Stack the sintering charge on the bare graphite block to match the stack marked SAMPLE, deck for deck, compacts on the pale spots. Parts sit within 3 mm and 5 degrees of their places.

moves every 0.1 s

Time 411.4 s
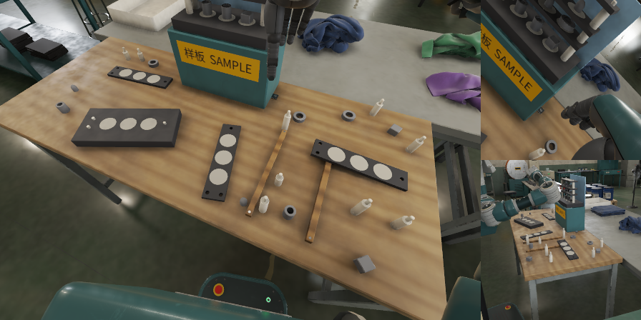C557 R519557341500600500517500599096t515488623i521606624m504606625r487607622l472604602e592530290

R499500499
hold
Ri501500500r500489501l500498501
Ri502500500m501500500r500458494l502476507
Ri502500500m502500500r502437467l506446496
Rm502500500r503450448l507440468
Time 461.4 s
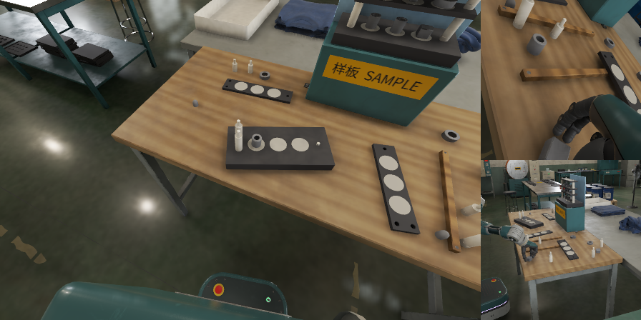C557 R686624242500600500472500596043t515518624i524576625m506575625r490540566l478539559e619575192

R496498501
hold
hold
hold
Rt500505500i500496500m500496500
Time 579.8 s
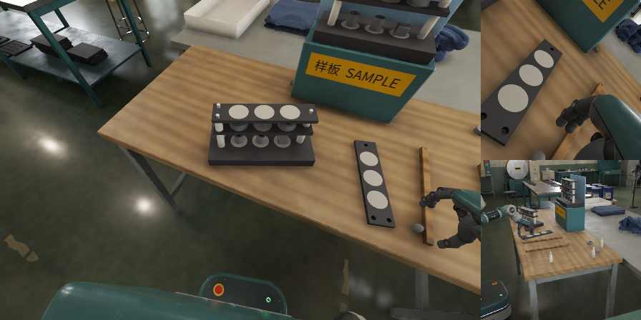C557 R609614282500600500517500599072t515503625i524590626m507591626r490540566l479539560e611573175

hold
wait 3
R499499501
hold
R500500501
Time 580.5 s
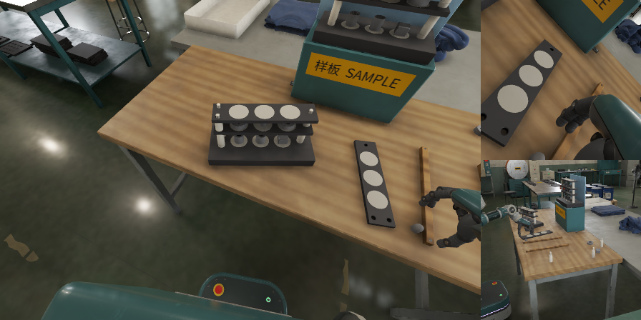C557 R609614282500600500517500599072t515503625i524590626m507591626r490540566l479539560e611573175

hold
hold
R498512500t500502500i500498500m500497500
R497524500t500507500i500493500m500492500
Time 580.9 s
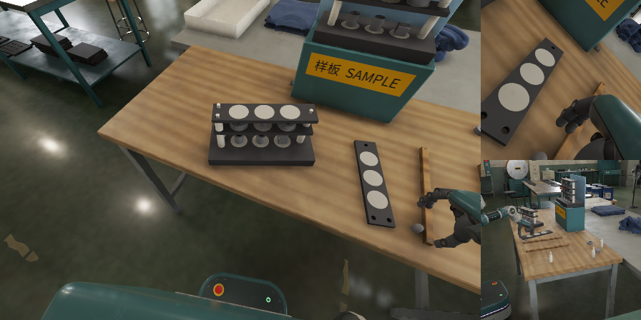C557 R609617282500600500517500599070t515504625i524589626m507589626r490540566l479539560e611572175

R497528499t500511500i500489500m500488500e498502497
R498522500t500511500i500489500m500488500e498505497
R498512500501500500500t500510500i500489500m500488500e498503498
R499504500t500509500i500489500m500494500
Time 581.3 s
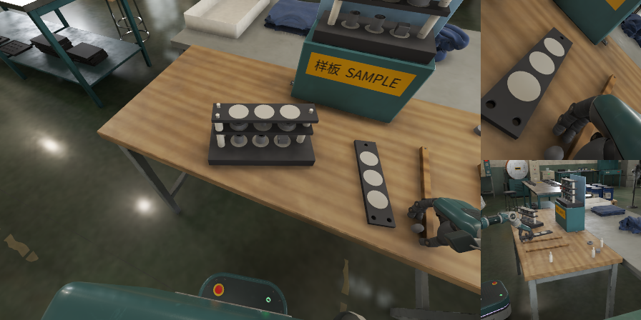C557 R609625282500600500517500599042t515517625i524575626m507574626r490540566l479539560e611573175

Rt500509500i500494500m500494500
Rt500503500i500496500
Rm500499500
Rt500504499i500495499m500497499r500500499
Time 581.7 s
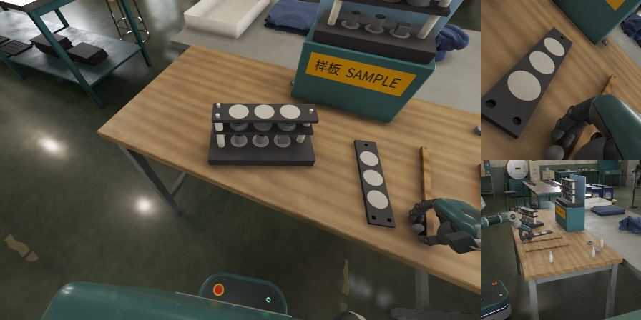C557 R609625282500600501517499599032t515522625i524569626m507570626r490540566l479539560e610573175

Rt500505500i500494500m500494500r499500500
Rt500505500i500494500r500500501
Rt500504500i500495500m500495500r500500501
Rt500505500i500494500m500494500
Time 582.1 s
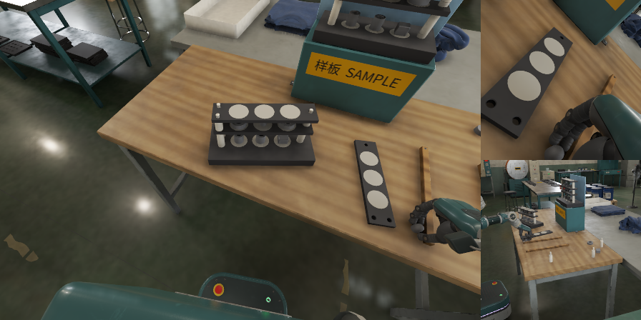C557 R609625282500600501517499599019t515529624i524562625m507563625r490540566l479539560e610573175

Ri500495500m500494500
Rt500504500i500494500m500495500
Rt500501499i500498499m500499499
Rt501507498i499497498m499498498r500500499l500500499
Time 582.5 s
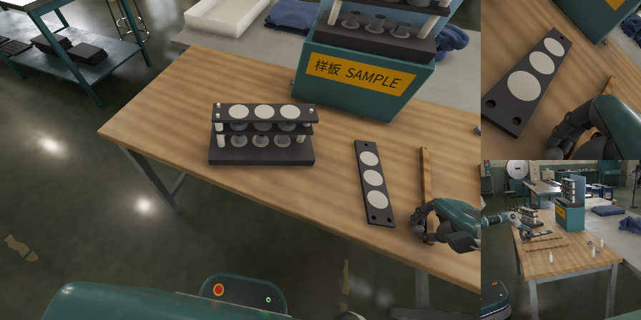C557 R609625282500600501517499599014t515530625i524558626m507559625r490540566l479539560e610573175

Rt501512497i499496498m499496498r500500497l500500497
R498498500i499495498m499495498l501500497
R498491501t501509498i499495499m500496499r500500497
R496482503r500500497l501501497
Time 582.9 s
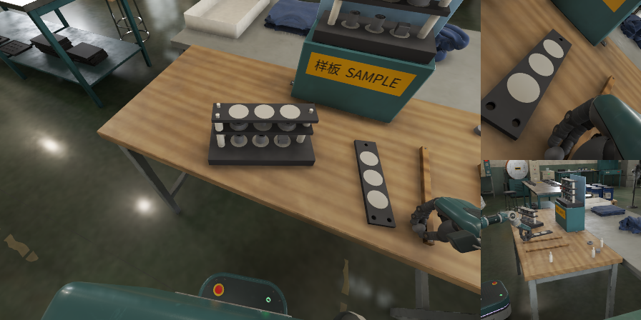C557 R608623282500600501517499599012t515532624i524559626m506559625r490540563l479539556e610573175

R488473510500499500500r500500497
R478469518m500496498r500500497l500500498e516496522
R470470526499497500500r500500497l500500498e524492534
R465472530500496500500e526486543
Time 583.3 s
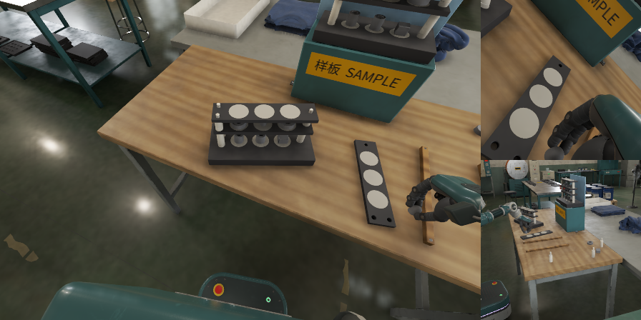C557 R599610290500600500514500599012t515532624i524558626m506559625r490540559l479540553e617570184

R462475532500496500500e526482550
R460477532500496500500r500501498l500501499
R459480532500495500500
R459481532500495500500
